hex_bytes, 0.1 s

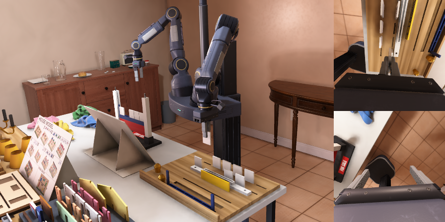R -219 440 2258, 0 100 0, 19 0 98, 110. L 140 548 1396, 0 100 0, -77 0 -63, 5. Base. Camera 737, -2 29 96, 100 7 0

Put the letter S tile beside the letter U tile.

8008008008008008000006D08267D3800800800FFE800800800
